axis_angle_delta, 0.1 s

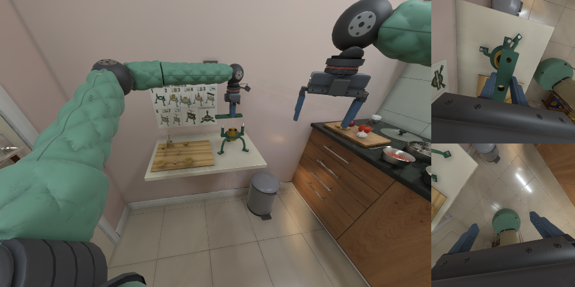R 616 -81 362, 0 0 -100, 0 -100 0, 110. L 885 265 223, 0 0 -100, -84 -54 0, 30. Camera 145 37 533, 76 34 -55, 41 -91 0

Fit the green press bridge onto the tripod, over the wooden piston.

right position: 0.0 0.0 0.0; rotation: 0.73 -0.68 -0.04 0.1
left position: 1.7 -2.2 -2.1; rotation: 0.31 -0.92 -0.23 0.1; gripper: 0.0
